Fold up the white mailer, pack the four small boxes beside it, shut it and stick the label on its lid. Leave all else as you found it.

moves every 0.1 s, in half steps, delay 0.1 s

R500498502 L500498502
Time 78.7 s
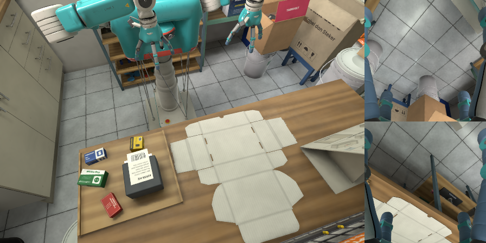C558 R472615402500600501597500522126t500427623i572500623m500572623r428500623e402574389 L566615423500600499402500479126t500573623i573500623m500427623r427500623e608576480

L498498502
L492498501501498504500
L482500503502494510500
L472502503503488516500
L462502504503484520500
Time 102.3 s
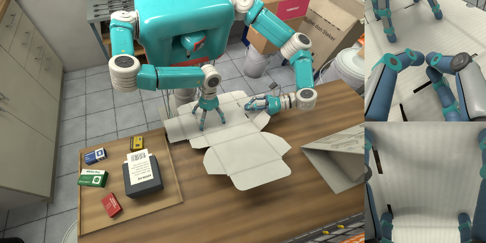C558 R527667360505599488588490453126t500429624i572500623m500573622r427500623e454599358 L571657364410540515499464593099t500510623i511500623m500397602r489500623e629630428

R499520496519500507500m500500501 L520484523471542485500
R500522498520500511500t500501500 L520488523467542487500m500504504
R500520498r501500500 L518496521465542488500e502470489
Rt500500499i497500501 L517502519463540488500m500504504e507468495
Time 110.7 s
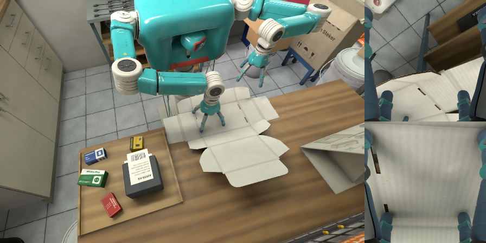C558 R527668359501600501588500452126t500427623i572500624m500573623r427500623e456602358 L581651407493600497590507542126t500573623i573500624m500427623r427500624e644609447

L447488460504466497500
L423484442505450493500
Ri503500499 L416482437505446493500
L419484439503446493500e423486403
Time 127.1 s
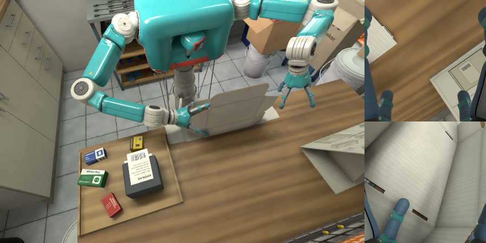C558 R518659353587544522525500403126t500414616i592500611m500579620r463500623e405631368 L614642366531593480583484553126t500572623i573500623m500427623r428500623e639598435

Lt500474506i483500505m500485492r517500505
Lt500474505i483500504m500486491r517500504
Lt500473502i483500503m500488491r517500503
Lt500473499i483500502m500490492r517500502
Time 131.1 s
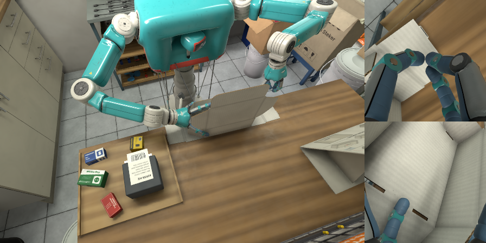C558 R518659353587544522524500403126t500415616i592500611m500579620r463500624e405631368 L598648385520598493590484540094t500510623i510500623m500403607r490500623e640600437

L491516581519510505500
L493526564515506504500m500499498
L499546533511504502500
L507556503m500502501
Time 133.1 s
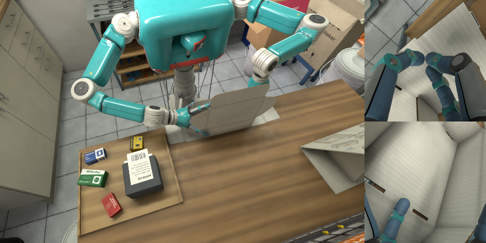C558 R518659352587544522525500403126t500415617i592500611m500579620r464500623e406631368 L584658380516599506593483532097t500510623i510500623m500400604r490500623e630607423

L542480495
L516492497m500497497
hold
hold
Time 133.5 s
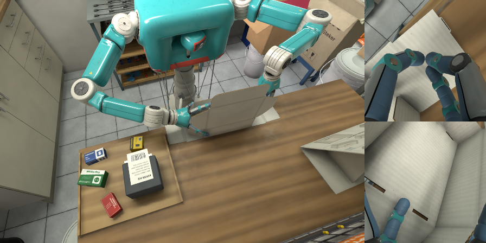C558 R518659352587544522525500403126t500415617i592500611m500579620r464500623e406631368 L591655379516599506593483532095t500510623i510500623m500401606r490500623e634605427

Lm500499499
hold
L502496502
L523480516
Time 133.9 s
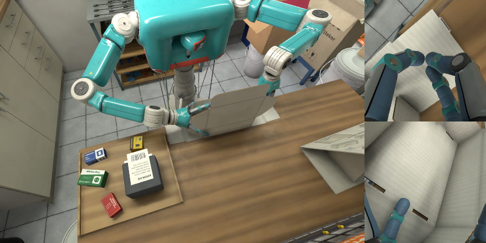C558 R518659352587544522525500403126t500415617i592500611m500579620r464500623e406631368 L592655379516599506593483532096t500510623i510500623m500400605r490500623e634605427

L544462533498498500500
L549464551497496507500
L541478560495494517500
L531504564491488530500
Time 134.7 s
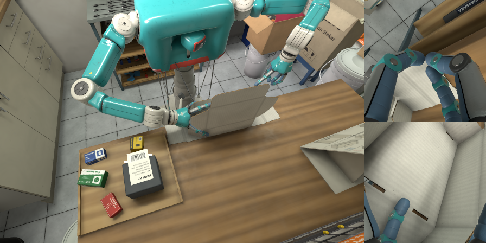C558 R518659352587544522525500403126t500415617i592500611m500579620r464500623e406631368 L604655400485599492589517543096t500510623i510500623m500400605r490500623e648599463

L545574525473492531500
L551584516470494527500
L551586514470494525500
L538584510473494519500
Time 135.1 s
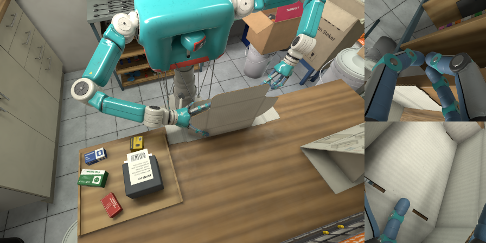C558 R518659352587544522525500403126t500415617i592500611m500579620r464500623e406631368 L613671405465589472579544542096t500510623i510500623m500400605r490500623e648595483

L521578505480492512500e503528504
Re500500500 L506574499485492509500e505540491
Rr496500500 L499568492489492506500
Rr493500501 L491544481492494503500
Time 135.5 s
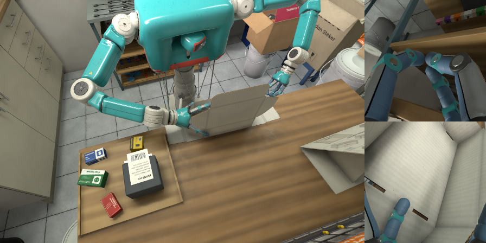C558 R518659352587544522525500403126t500415617i592500611m500579620r464500623e406631368 L617689405460580456572557539096t500510623i510500623m500400605r490500623e649603485

Rr489500501 L486514466498496500500
Rr485500501 L486496456
Rr484500501 L487492458500498500500
Rr484500500 L489468473500498500500
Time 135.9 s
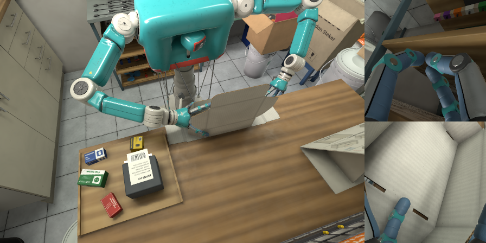C558 R518659352587544522525500403126t500415617i592500611m500579620r464500623e406631368 L614691397460580454571558540096t500510623i510500623m500400605r490500623e649609480

Rr484500500 L494440489
L496424488504504497500
L496416474507512495500r495500502
L494418463511520494500r490500503
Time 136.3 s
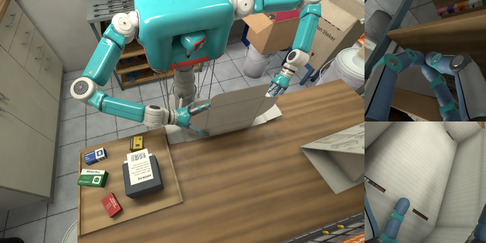C558 R518659353587544522525499403126t500415617i592500611m500580620r463500624e406631368 L613681397460581458572556541096t500510623i510500623m500401606r498500621e649604480

L492416451515526491500r491500502
Rr497500500 L485424448522526486500m500499499r492500502
Rr494500499 L474436454526524484500r490500504e496508414
Rr490500499 L469438461523522480500r492500503e489502409
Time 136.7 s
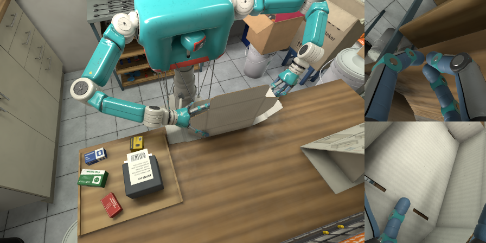C558 R518659353587544522525500403126t500415617i592500611m500580619r465500623e405631368 L609664388462590478583544535096t500512624i511500624m500402607r493500621e649602468

L464438457518520477500r496500502e482494404
Rr486500500 L457450461515510471500r499500501e476494407
Rr484500501 L451458462513504467500r501500500
Rr484500501 L446472467509500470500
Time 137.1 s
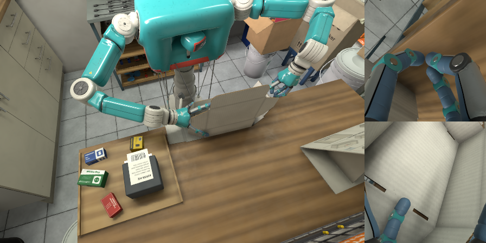C558 R518659353587544522524500403126t500415617i592500611m500580619r465500622e405631368 L602655381476597492592525532094t500510623i511500624m500402607r489500623e646601453

L449484474508498476500
L481496495517488493500
L517506515527476514500
L535510529532468523500
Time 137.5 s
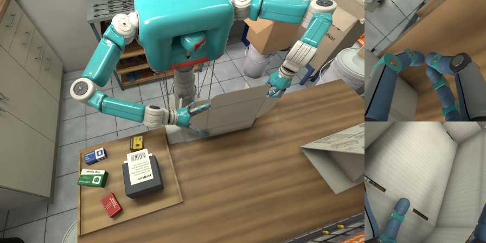C558 R518659353587544522525500403126t500416617i592500611m500580619r464500623e405631367 L596652377487599502591512539095t500510623i511500624m500402607r489500623e640601438

L538510530533466525500
L531508525533466525500
L526510522536468522500
L521510517538470522500
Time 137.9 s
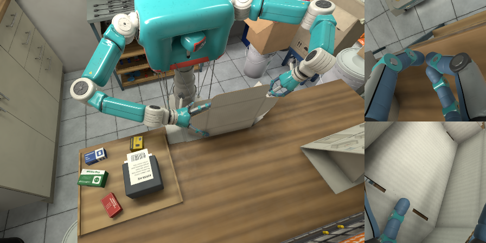C558 R518659353587544522525500403126t500415617i592500611m500580619r464500623e405631367 L602654384465592519576516563095t500510623i511500624m500402607r490500623e643604442

L516510513536470522500
L517510515536470522500m500499499
L516508513536472520500e497516496
L510504509524482512500
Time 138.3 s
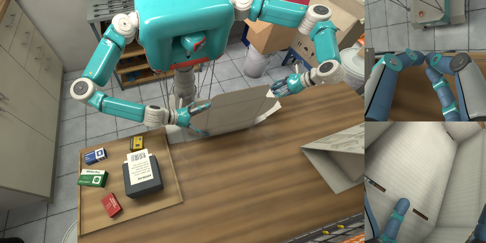C558 R518659353587544522525500403126t500415617i592500611m500580619r464500623e405631367 L606657388444576533558507581095t500510623i511500624m500401606r490500623e642609442

L503500504
hold
hold
Lt500507500i507500500r493500500
Lt500510499m500508507
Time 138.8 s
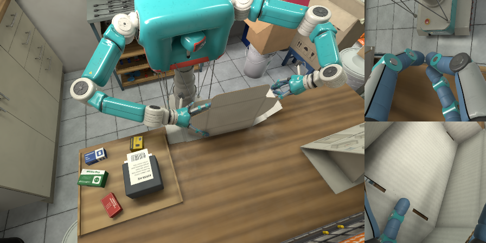C558 R518659353587544522525500403126t500416617i592500611m500580619r464500623e405631367 L607657388440572535553503585096t500510623i511500624m500401606r490500623e642610441

Lt500511499i507500499m500514511r493500499
Lt500514500i507500499m500514511r493500499
Lt500517501i507500499m500515510r492500500
Lt500517501i509500500m500515509r491500501
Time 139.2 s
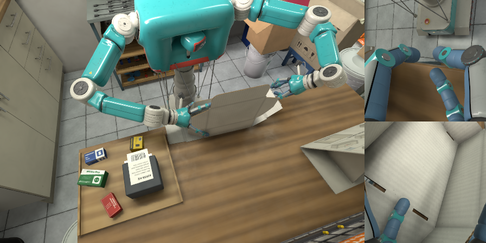C558 R518659353587544522525500403126t500416617i592500611m500580619r464500623e405631367 L607657388440572535553503585097t500522622i518500623m500412615r482500622e642610441

Li510500501m500516508r490500501
Li511500501m500514506r489500501
Li511500501m500510504r489500501
Li511500500m500508502r489500500
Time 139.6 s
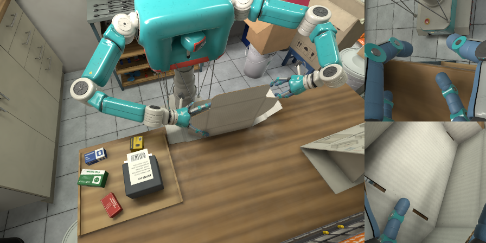C558 R518659353587544522525500403126t500416617i592500611m500580619r464500623e405631367 L607657388440572535553503585096t500539623i528500623m500429624r471500623e642609441

Li508500500m500506501
Lm500505501
Lm500505501
Lm500506501
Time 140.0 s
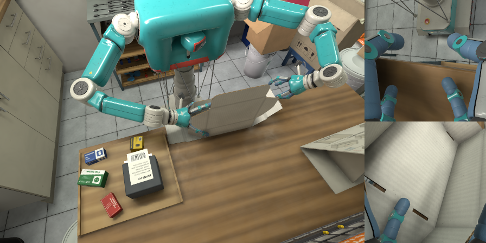C558 R518659353587544522525500403126t500416617i592500611m500580619r464500623e405631367 L607657388440572535553503585088t500539623i539500623m500438627r461500623e642609441

Lm500505500
L498498500m500504500
Lm500504500
Lm500504500
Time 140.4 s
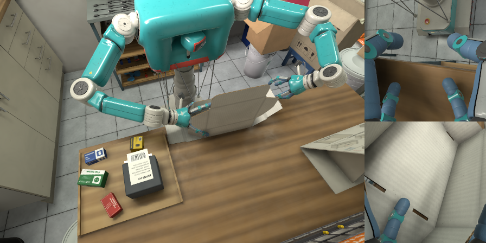C558 R518659353587544522525500403126t500416617i592500611m500580619r464500623e405631367 L606657388440572535553503585082t500539623i539500623m500444627r461500623e642609441

Lm500504499
Lm500504499
L495498493493494507500m500493496
L482498479479486518500m500499497
L475498470468482526500m500502497
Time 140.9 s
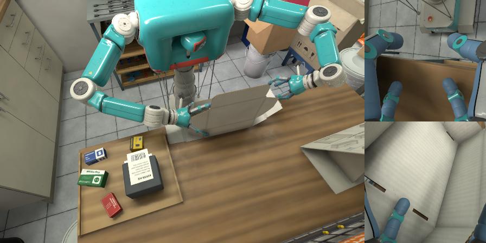C558 R518659353587544522525500403126t500416617i592500611m500580619r464500623e405631367 L604657386434570527549513587080t500539623i539500623m500445625r461500623e643611443

L472498466464480528500m500507499
L472500464464480528500m500510499
L472500464464480528500i499500500m500503500r501500500
L470498465464480528500t500496499i494500499m500504500r507500499
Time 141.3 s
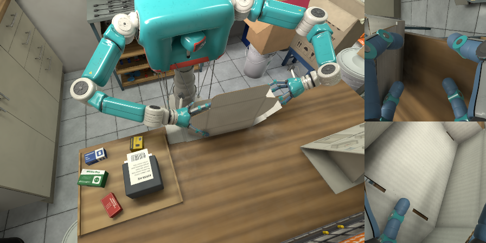C558 R518659353587544522525500403126t500415617i592500611m500580619r464500623e405631367 L598657377419559498530544584072t500539623i539500623m500454623r461500623e645616450

L470498467465480530500t500501500i501500500m500506500r499500500
L467488471473484521500t500501500i502500500r498500500
L460470480487492506500e500496500
L453458486499498492500m500502500e500470486
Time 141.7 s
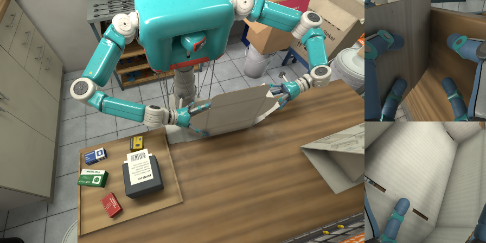C558 R518659353587544522525500403126t500415617i592500611m500580619r464500623e405631367 L592655371413545479515563577066t500539623i539500623m500459623r461500623e645621454

L449460488503500481500e498460476
L445468489506500475500
L443480487507500468500
L443494487505500471500
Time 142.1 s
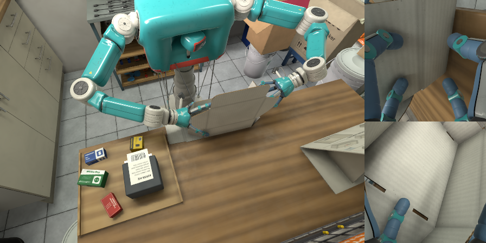C558 R518659353587544522525500403126t500415617i592500611m500580619r464500623e405631368 L581648368421558481523558578065t500539623i539500623m500461623r460500623e645614449

L445506489505500479500
L452518492505500481500
L456530493506502475500
L466534493506502464500e471474450
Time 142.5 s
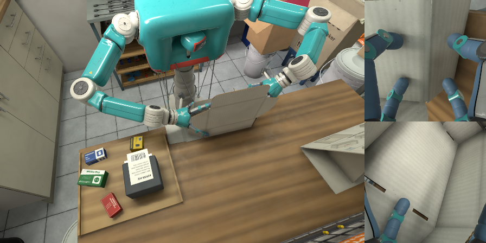C558 R518659353587544522525500403126t500415617i592500611m500580619r464500623e405631368 L571650366432571483532550581064t500539623i539500623m500462623r460500623e641609440

L481534493505500455500m500498501e469462450
L495530493500498451500e470460456
L501524494498498450500
L505516493498498450500
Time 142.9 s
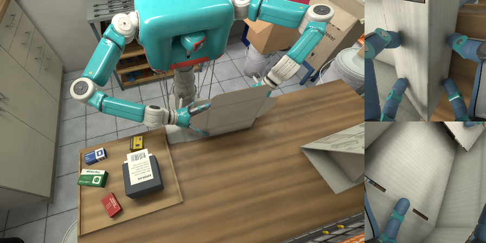C558 R518659353587544522525500403126t500416617i592500611m500580619r464500623e406631368 L568658364458589485545535582066t500539623i542500623m500460623r460500623e635602430

L505514493498496450500i497500500m500501500
L505516495500494449500i496500500
L504520497506494448500i495500500
L502516500508496460500i494500500
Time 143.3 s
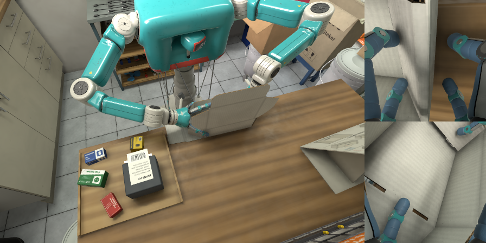C558 R518659353587544522525500403126t500416617i592500611m500580619r464500623e406631367 L569661363494599485552517584066t500539623i543500623m500460624r460500623e627596420

L502506500503498481500
L502500502i495500500
hold
hold
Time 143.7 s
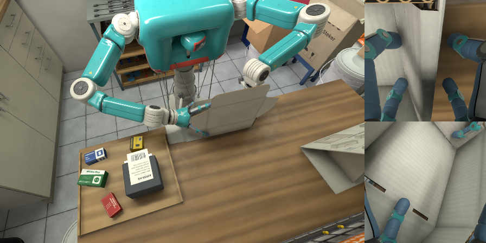C558 R518659353587544522525500403126t500416617i592500611m500580619r464500623e405631367 L570663363507599487552507585066t500539623i540500623m500460624r460500623e621594414

hold
L502502500502498489500t500495500i499500500m500505500r505500500
L502506500503498483500
L502506500504498485500t500495500i499500500m500506500r505500500
L504504501t500495500i499500500m500500499r505500500
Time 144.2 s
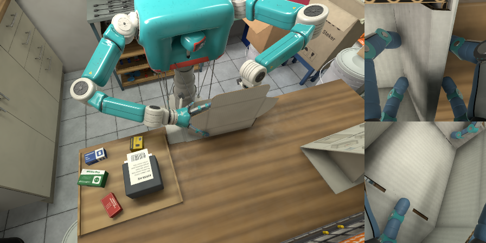C558 R518659353587544522525500403126t500416617i592500611m500580619r464500623e406631367 L569663363514598489552502586059t500535623i541500623m500462624r464500623e617594412

Lt500495500r505500500
Lt500495500i499500500r505500500
Lt500495500i499500500r505500500
Lt500495500i499500500r505500500
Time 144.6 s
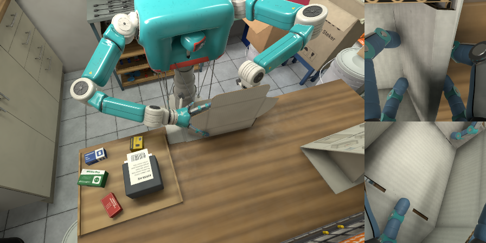C558 R518659353587544522525500403126t500416617i592500611m500580619r464500623e406631368 L570664363515598489551501586054t500529623i542500623m500462623r470500623e617594412

Lt500495500i499500500m500500501r505500500
Lt500495500i499500500r505500500
Lt500495500i499500500r505500500
Lt500495500i499500500r505500500
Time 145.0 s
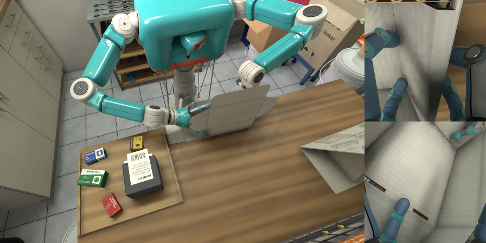C558 R518659353587544522525500403126t500416617i592500611m500580619r464500623e406631368 L570664363515598489551501586049t500523623i542500623m500461623r475500623e617594412

Lt500495500i499500500r505500500
Lt500495500i499500500m500501500r505500500
Lt500495500i499500500r505500500
Lt500495500i499500500r505500500
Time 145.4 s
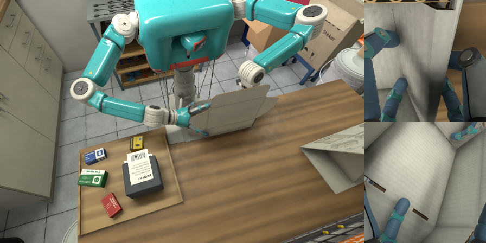C558 R518659353587544522525500403126t500416617i592500611m500580619r464500623e406631368 L570664363515598489551501586042t500516623i542500623m500461624r481500623e617594412

Lt500495500i499500500r505500500
Lt500499500r505500500
Lr506500499
Lt500501499i500500501r506500499
Lt500491496i490500499m500511498r509500495
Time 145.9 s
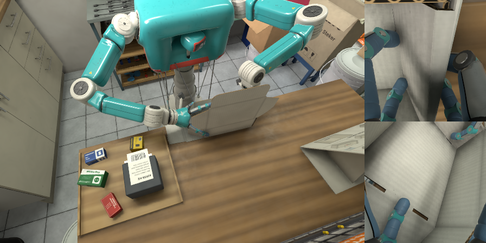C558 R518659353587544522525500403126t500416617i592500611m500580619r464500623e406631368 L570664363515598489551501586041t500515624i543500623m500460624r486500624e617594412

Lt500481489i473500493m500527491r523500485
L502502502500500500500t500474483i459500484m500540482r533500473
Lt500475482i458500482m500541480r533500472
Lt500480486i472500489m500530487r528500478
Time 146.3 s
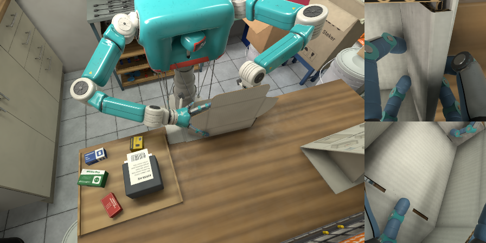C558 R518659353587544522525500403126t500415617i592500611m500580619r464500623e405631368 L571664363515598489551501586012t500506619i520500618m500480618r494500619e618594412

Lt500485489i490500497m500514494r523500482
Lt500483488i489500496m500515494r524500480
Lt500481485i486500494m500518491r527500475
Lm499518491
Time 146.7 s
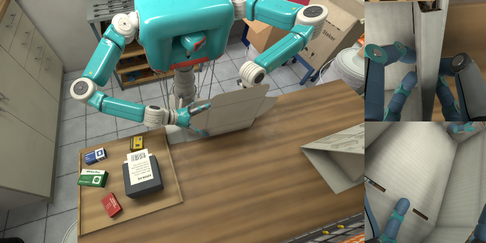C558 R518659352587544522525500403126t500415617i592500611m500580619r464500623e405631368 L571664363515598489551501586012t500506620i520500618m500480618r494500619e618594412

Lt500483487i490500496m499515494r525500478
L496496501497502509500t500486490i496500499m499508497r521500483
L498496500497502517500t500488492i501500501m499504500r518500487
L498496500498502514500t500490493i504501502m498500501r515500489
Lt500493496m499500500r511500493
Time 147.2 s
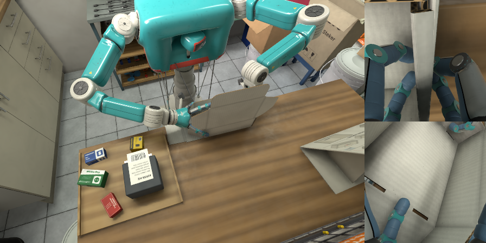C558 R518659352587544522525500403126t500415617i592500611m500580619r464500623e405631368 L571664363509599488552506585012t500506620i520500619m500480619r494500620e620595414

L494500501t500495497i504500501m498499500r509500494
L494504501498500502500t500494498i500500499m498502500r510500495
L494506501499500504500t500491497i498500499m499501500r512500495e500500500
L494508501499502504500t500492497m499501500r511500495
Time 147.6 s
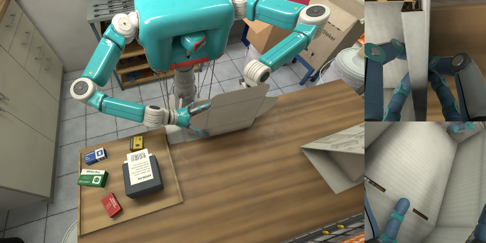C558 R518659352587544522525500403126t500415617i592500611m500580619r464500623e405631368 L571665363507599487552507585014t500506620i524500620m500478620r494500620e622595415

L496510499499502504500t500491496m499501500r512500494
L496512501m499502500r513500494
L494506501501500504500m498501500
Lt500490496i499500500m498501500
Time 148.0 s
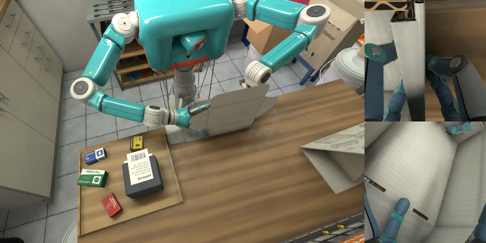C558 R518659352587544522525500403126t500415617i592500611m500580619r464500623e406630368 L571666363504599486552510585014t500506622i522500620m500478620r494500621e622596416

Lm498501500
Li498500499m498502500
Rr495500500 L494504499t500487493i494500498m498506499r518500490
Rr493500500 L494506499t500479486i482500492m498518493r528500479
Rr490500500 L494508501t500474479i475500485m498526485r534500468
Rr485500500 L494512501t500473479m498525486r534500468
Rr484500501 Lm498524486
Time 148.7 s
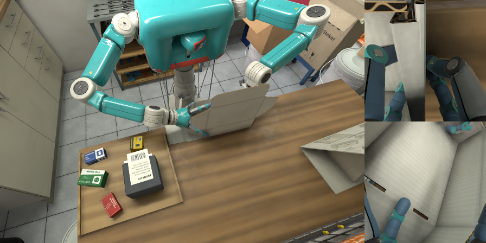C558 R518659352587544522525500403126t500416617i592500611m500580619r464500623e406630368 L571666363503599486552510585010t500505623i519500619m500481620r495500622e622596416

R498504502 L496514501m498524486
R494498501 Lm498523486
R492492499 Lt500474479i477500486m500526482
R483488497
R449482488r502500498
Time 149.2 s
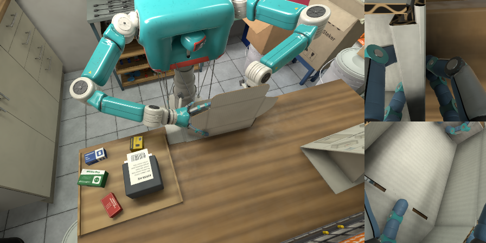C558 R517658352587544522525500403126t500417618i592500611m500579620r458500624e405630368 L571667363503599486552510585010t500505623i519500619m500481620r495500622e623596416

R413476480r507500499
R397472477r509500499
R399470476498498502500r504500500
R430476481495494507500r501500500
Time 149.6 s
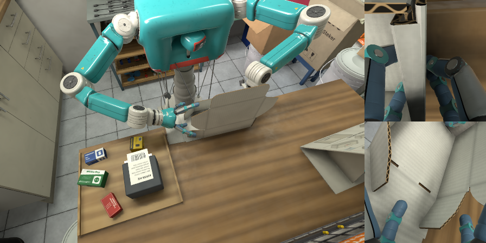C558 R502653349587544522525500403126t500419619i592500611m500576621r460500623e394628373 L571667363503599486552510585010t500505623i519500619m500481620r495500622e623596416

R472488489495494507500
Rr499500500
R502500500
R500498500 L500498500500500500500
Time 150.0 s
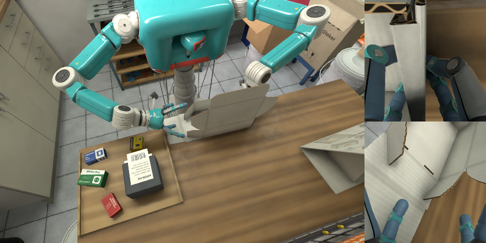C558 R493650346585548523528498404126t500419619i592500611m500576621r461500623e390624375 L571667363503599486552510585010t500505623i519500619m500481620r495500622e623596416

hold
hold
hold
hold
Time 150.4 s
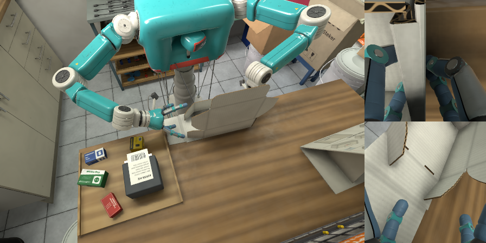C558 R493650346585548523528498404126t500419619i592500611m500576621r460500623e390624375 L571666363503599486552510585010t500505623i519500619m500481620r495500622e623596416

R489496496488488512500 L496506503t500475480i478500487m500525484r533500470
R480494489476476524500 L494510503
R477492486470470529500 L495512505t500474479i477500486m500526482r534500468
R478492488471470531500
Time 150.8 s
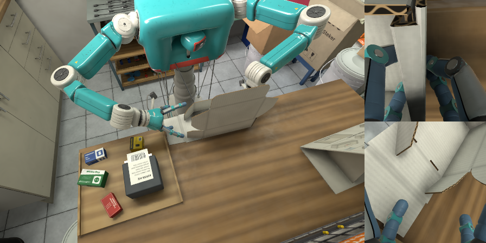C558 R490650345576559526539491408126t500419619i592500611m500576621r460500623e391621373 L571667363503599486552511585010t500505623i519500619m500481620r495500622e623596416

R480488487469468534500
R481486485466464538500
R485484484462462541500
R485484484462462541500
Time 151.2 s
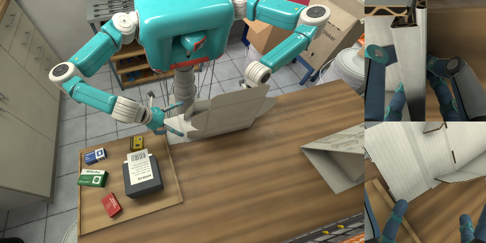C558 R485649341551582525564483425126t500419619i592500611m500576621r460500623e397612368 L571667363503599485552511585010t500505623i519500619m500481620r495500622e623596416

R486484486464462540500
R484486487464462539500
R484486487462460539500
R484486487462462541500
